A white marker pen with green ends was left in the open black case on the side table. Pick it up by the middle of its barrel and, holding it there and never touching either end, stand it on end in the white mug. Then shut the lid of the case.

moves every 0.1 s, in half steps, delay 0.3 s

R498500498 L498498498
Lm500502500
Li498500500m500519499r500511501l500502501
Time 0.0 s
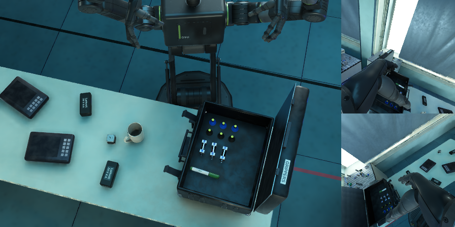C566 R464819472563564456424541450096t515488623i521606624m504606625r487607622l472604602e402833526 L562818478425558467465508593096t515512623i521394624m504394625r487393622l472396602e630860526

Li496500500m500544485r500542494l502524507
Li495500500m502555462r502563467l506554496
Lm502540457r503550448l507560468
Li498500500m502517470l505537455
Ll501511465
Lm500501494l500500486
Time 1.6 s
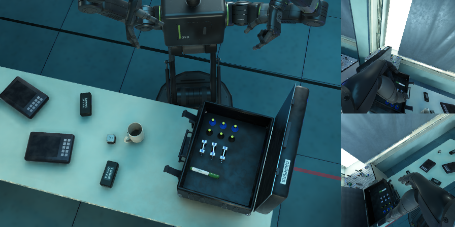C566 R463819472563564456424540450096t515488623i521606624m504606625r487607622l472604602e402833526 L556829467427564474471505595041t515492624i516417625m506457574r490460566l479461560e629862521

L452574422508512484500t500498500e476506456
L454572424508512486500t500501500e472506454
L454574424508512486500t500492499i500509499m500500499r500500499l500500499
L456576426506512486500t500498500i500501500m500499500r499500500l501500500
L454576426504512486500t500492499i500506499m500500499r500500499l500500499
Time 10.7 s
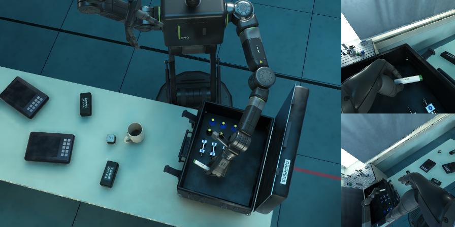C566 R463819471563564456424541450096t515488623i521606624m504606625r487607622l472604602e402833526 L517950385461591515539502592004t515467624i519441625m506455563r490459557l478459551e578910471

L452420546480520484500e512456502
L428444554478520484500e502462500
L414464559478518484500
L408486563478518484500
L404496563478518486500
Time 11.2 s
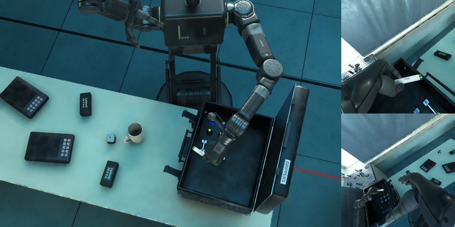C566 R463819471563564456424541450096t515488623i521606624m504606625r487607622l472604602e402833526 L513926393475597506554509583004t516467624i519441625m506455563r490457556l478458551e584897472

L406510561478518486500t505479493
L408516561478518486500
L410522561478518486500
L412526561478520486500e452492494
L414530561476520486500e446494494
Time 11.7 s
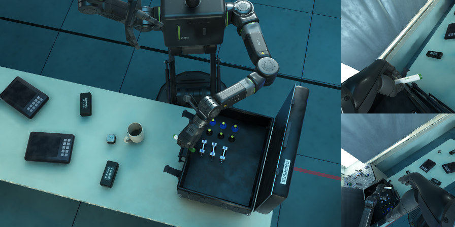C566 R463819471563564456424541450096t515488623i521606624m504606625r487607622l472604602e402834526 L490925407488599489568516571004t517467624i519441625m506455563r490457556l478458551e579891471

L416532559476522486500e444496496
L422536558478522486500
L424536556476524486500
L428538556476524486500e438526500
L430540554476526486500e438538502
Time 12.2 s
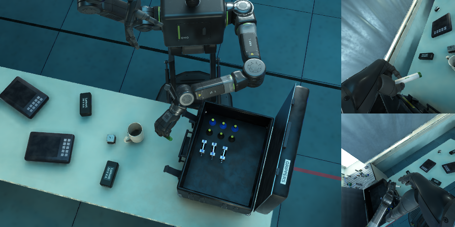C566 R463819471563564456424541450096t515488623i521606624m504606625r487607622l472604602e402834526 L467933421498596471582518555004t518467625i519441625m506455563r490457556l478458551e566890469

L432540552478526486500e442546506
L436542550478528486500e444550508
L440540548478528488500e448548510
L442544546476530488500e450558514
L446540542476530488500e454562518
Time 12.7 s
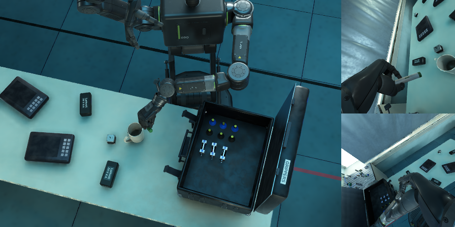C566 R463819471563564456424541450096t515488623i521606624m504606625r487607622l472604602e402833526 L449943433501588453594516532004t518467625i519441625m506455563r490457556l478458551e551897469

L450542542478530488500e458556520
L458544538478530488500e466556520
L464542532478532490500e474556520
L476542524480528490500e484560520
L486538514484524492500e492556520
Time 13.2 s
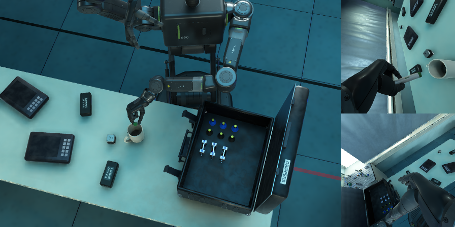C566 R463819471563564456424541450096t515488623i521606624m504606625r487607622l472604602e402833526 L434954443496577436600508504004t518467625i519441625m506455563r490457556l478458551e539911473

L496536506490514496500e498542516
L500534502e500528512
L502526502e498516506
Le498510504
hold
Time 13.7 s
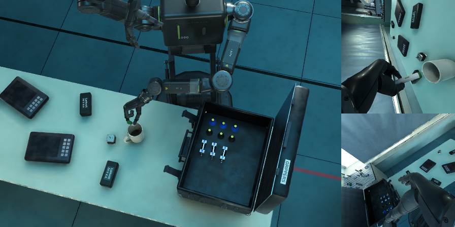C566 R463819471563564456424541450096t515488623i521606624m504606625r487607622l472604602e402833526 L429964447488568428599500484004t518467625i519441625m506455563r490457556l478458551e536924477

hold
L504498500
hold
hold
L502498500
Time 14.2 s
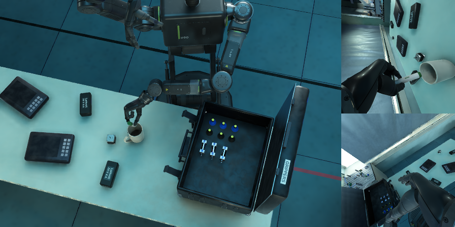C566 R463819471563564456424541450096t515488623i521606624m504606625r487607622l472604602e402833526 L429966447488568428599500484004t518467625i519441625m506455563r490457556l478458551e536926478

L504500498
hold
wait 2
L502506502
L502516502
L502534504498496500500e494534518
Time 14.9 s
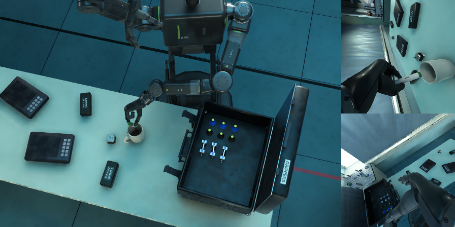C566 R463819471563564456424541450096t515488623i521606624m504606625r487607622l472604602e402833526 L429967447488568428599500484004t518467625i519441625m506455563r490457556l478458551e536926478

L502546504496492500500e492554530
L502554504494490500500e488556534
L502552502494490500500
L502552504494492500500
L502554502496492502500
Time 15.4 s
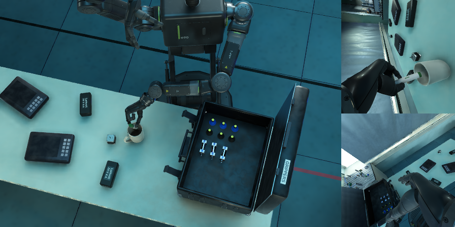C566 R463819471563564456424541450096t515488623i521606624m504606625r487607622l472604602e402833526 L429974447491567427599500487004t518467625i519441625m506455563r490457556l478458551e536933481

L502550500e490536530
L502542500498498500500e492530526
L502534502
L502528502
L502518500
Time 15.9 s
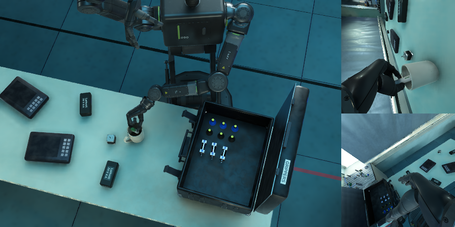C566 R463819471563564456424541450096t515488623i521606624m504606625r487607622l472604602e402833526 L429988447495565424600500494004t518467625i519441625m506455563r490457556l478458551e533943488

L502512500t502484495i500515495e494494500
Lt501495499i500505499e496492496
Lt500501500i501500500
Lt500501500i501499500
Lt500502499i500499499
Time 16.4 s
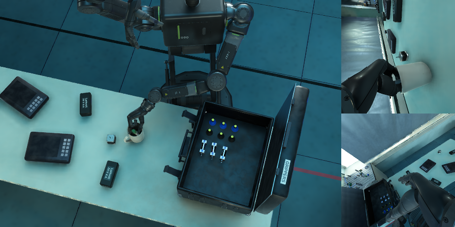C566 R463819471563564456424541450096t515488623i521606624m504606625r487607622l472604602e402833526 L429994447496564423600499494004t518467625i517440626m506455563r490457556l478458551e532946491

L502498500t500502500i500498500
Lt500503500i500497500
Lt500504500
Lt500504500i500496500
Lt500505500
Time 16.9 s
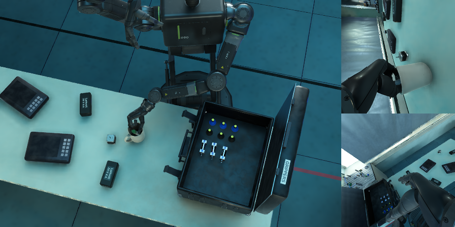C566 R463819471563564456424541450096t515488623i521606624m504606625r487607622l472604602e402833526 L429994447496564423600500494007t518469624i518438626m506455563r490457556l478458551e532945491

Li500495500
Lt500505501
Lt501506501i501494501
Li501494501
Lt497501501i497495501m500501512r500503510l501503509
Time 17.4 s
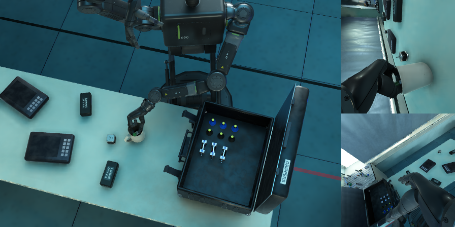C566 R463819471563564456424541450096t515488623i521606624m504606625r487607622l472604602e402833526 L429994447495564423600500494008t518470624i518438624m506455563r490457556l478458551e532945491

Lt497496499i497500500m500501511r500503509l501503508
L502496506500500500500t498491498i498505499m500500505r500501504l501501503
L504482514t500493498i500507498m500500497r500500497l501500498e506512508
L508464524496498502500t499505501i499497501m500500502r500500502l500500502e516522512
L516454532492496506500t499508502r500500502l500500502e522524510
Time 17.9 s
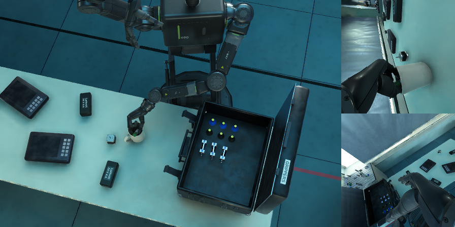C566 R463819471563564456424541450096t515488623i521606624m504606625r487607622l472604602e402833526 L429994448496564424600500494007t516468624i516436625m506457572r490460564l479461558e532945491

L514466524492496506500m500500503r500499503l500500502
L508484510m500500501r500500502l500500501
L502498500498500500500
hold
hold
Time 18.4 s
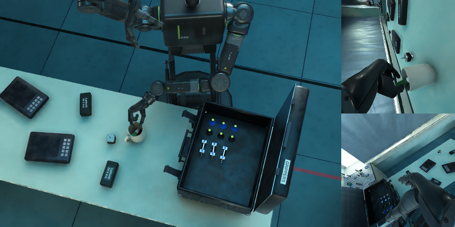C566 R463819471563564456424541449096t515488623i521606624m504606625r487607622l472604602e402833526 L431986453495561421600503496010t515471624i515435626m506457574r490459565l479461559e536949493

hold
L508488504498500502500t501503500i500497500
L516474508494498506500t501506500i500494500
L534454508490496510500
L548438506486496512500
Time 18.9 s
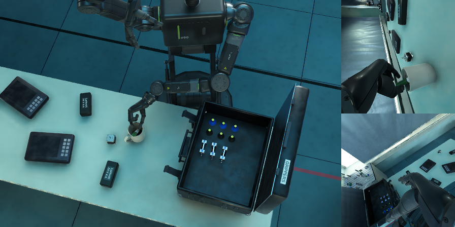C566 R463819471563564456424541450096t515488623i521606624m504606625r487607622l472604602e402833526 L431986453495561421600502495011t515471625i515435626m506457574r490460566l478461560e536949493

L564422500484496510500
L572414494484498508500
L576412488486498504500e568478468
L578412484488498502500e566470466
L578410482488498500500e564462468
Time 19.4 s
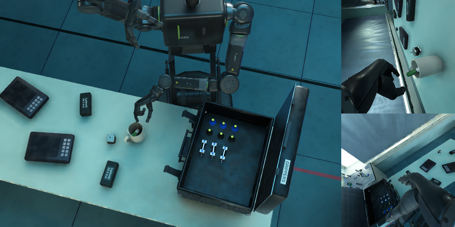C566 R463819471563564456424541449096t515488623i521606624m504606625r487607622l472604602e402833526 L442972454492551415599510497019t515477625i515429626m506457574r490460566l478461560e546951491

L578412480490498498500e564460470
L578412478490498498500e564452470
L578416476492500496500
L578414474492500494500
L578414472494500494500
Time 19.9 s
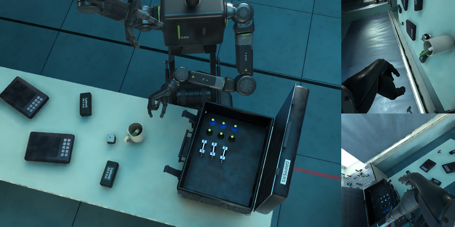C566 R463819471563564456424541449096t515488623i521606624m504606625r487607622l472604602e402833526 L461949450493542410599511497019t515477625i515429626m506457574r490460566l478461560e564944484

L580414473496500494500
L580416473496500492500
L580418473496500492500
L580418473498500492500
L582416473498500492500
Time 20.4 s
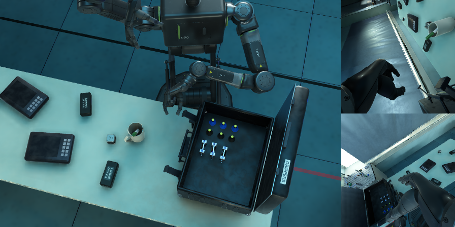C566 R463819471563564456424541450096t515488623i521606624m504606625r487607622l472604602e402833526 L481928444494538408600506496019t515477625i515429626m506457574r490460566l478461560e581929478

L584416473498500492500
L584418471500500492500
L584418471500500492500
L584420471502500492500e566430538
L584422473502500492500
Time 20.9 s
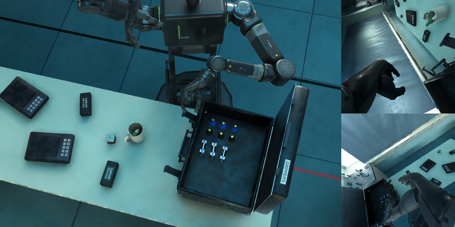C566 R463819471563564456424541450096t515488623i521606624m504606625r487607622l472604602e402833526 L501907437496536407600498495019t515477625i515429626m506457574r490460566l478461560e600911480

L584422473504500492500
L586422473504500492500
L586424473504498494500
L586426473504498494500
L588428471506498494500
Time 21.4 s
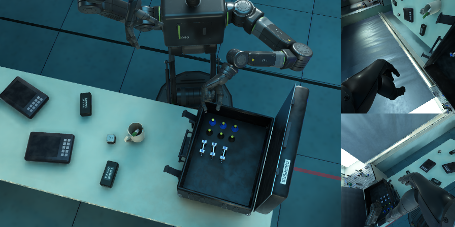C566 R463819471563564456424541450096t515488623i521606624m504606625r487607622l472604602e402833526 L523887429499538407600491495019t515477625i515429626m506457574r490460566l478461560e615894489

L588428471506500492500
L590428471506500494500
L592432471506498494500
L594434469506498494500
L592436467508498494500
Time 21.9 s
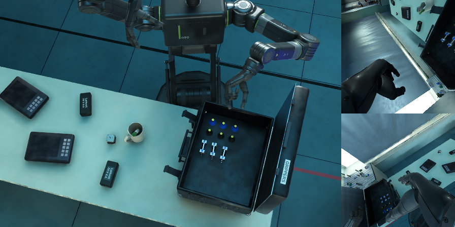C566 R463819471563564456424541450096t515488623i521606624m504606625r487607622l472604602e402833526 L545869422501542409599486495019t515477625i515429626m506457574r490460566l478461560e622886497

L594438465508498496500e486460496
L596444463508496496500e482454494
L598448459510496496500
L594456455510496496500
L580472451510496496500
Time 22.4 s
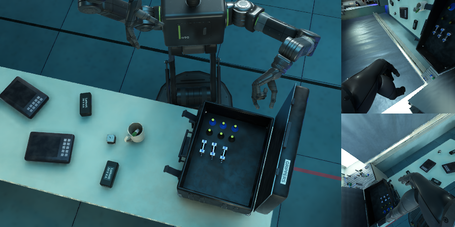C566 R463819471563564456424541450096t515488623i521606624m504606625r487607622l472604602e402833526 L570853414504547412598483495019t515477625i515429626m506457574r490460566l478461560e621879497

L560490450510494496500
L530506460508496498500
L506514474
L498514488
L498506496
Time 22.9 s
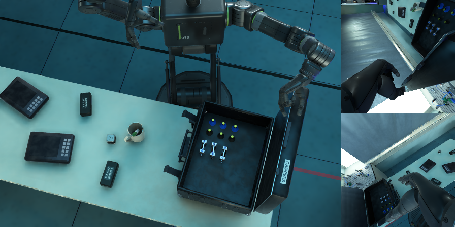C566 R464819471563564456424541450096t515488623i521606624m504606625r487607622l472604602e402833526 L590847403507555417598481496019t515477625i515429626m506457574r490460566l478461560e611867493

L500498502500498500500
hold
hold
L496502496
L496508492
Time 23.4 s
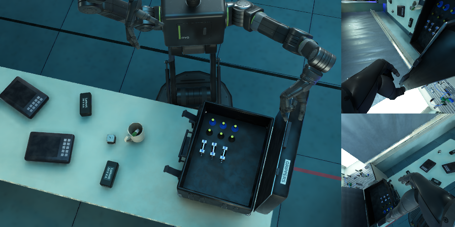C566 R463819471563564456424541450096t515488623i521606624m504606625r487607622l472604602e402833526 L590849400508556418598481497019t515477625i515429626m506457574r490460566l478461560e609867491

L494516488
L494518486
L494520484
L494518484t500496500i500504500
L492518486t500494500i500506500
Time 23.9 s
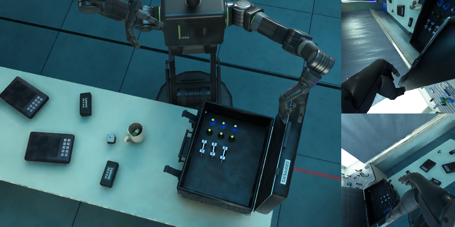C566 R463819471563564456424541450096t515488623i521606624m504606625r487607622l472604602e402833526 L589851398508556418598481497019t515477625i515429626m506457574r490460566l478461560e609868491

L492514488t500494500i500506500
L494510490t500499500i500502500
L498506494t500495499i501506499m500500499r500500499l500500499
L498502498t500490497i501510497m500500497r500500497l501500497
Lt501487496i502513496m500500497
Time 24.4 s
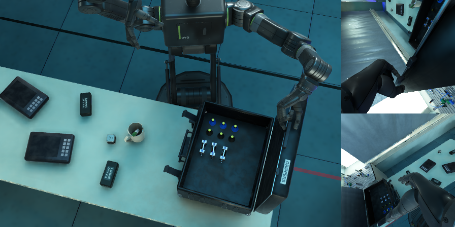C566 R463819471563564456424541450096t515488623i521606624m504606625r487607622l472604602e402833526 L588856394508556418598481497011t516472625i515434626m506457574r490460566l478461560e608870489

Li501509497m500500497r500500497l501499497
Li501508498m500500497r500500497l501500498
Lt500492498m500500497r500500497l500500498
Lm500500497r500500497l500500498
Lt500491497i501509497m500500497r500500497l500500498
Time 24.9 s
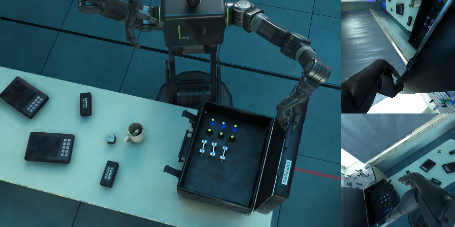C566 R463819471563564456424541450096t515488623i521606624m504606625r487607622l472604602e402833526 L588857393508556418598481497002t516466623i516441624m507457570r490460563l479460556e607871488

Lt500490497m500500497l500499498
Lt501490497m500500497r500499498l500499498
hold
Lm500499498r500499498l500499499
hold
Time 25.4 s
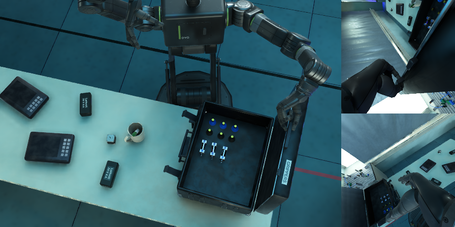C566 R463819471563564456424541450096t515488623i521606624m504606625r487607622l472604602e402833526 L588857393508556418598481497002t515466623i516441624m507456566r490460559l479460553e607871488

hold
L496498504r499498499l500499499
hold
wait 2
L484496508498502496500
L468496512498504492500
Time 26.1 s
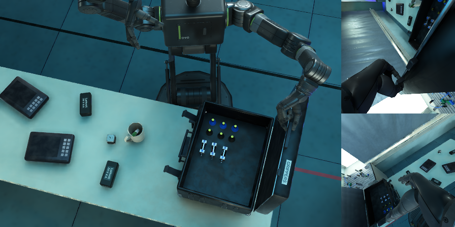C566 R464819471563564456424541450096t515488623i521606624m504606625r487607622l472604602e402833526 L588857394508556418598481497003t515466623i516442624m507455563r490457556l478458551e608871488

L446496520496508486500e506500504
L426498526492512480500
L410504531492514474500
L404510533492516472500
L400516533492516472500
L402522533492516472500e488496492
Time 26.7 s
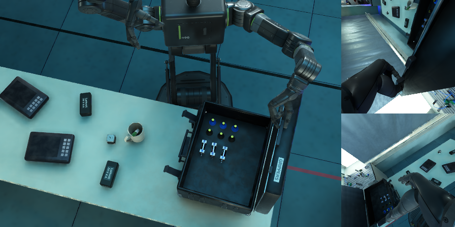C566 R464819471563564456424541450096t515488623i521606624m504606625r487607622l472604602e402833526 L579857396509553416596472492003t516466623i516442624m507455563r490457556l478458551e609871489

L404528533494516472500
L408532531496516472500
L410538529496516472500
L412544529496516470500
L416550527496514470500
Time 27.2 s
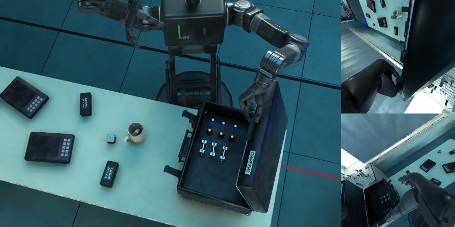C566 R463819471563564456424541450096t515488623i521606624m504606625r487607622l472604602e402833526 L554861404509545411584449483002t516465623i516442624m507455563r490457556l478458551e606872487

L418556527498514470500e462492482
L422560526500514472500t500493498i502510496
L426564526500514472500
L430570524500514472500
L434574524500514470500
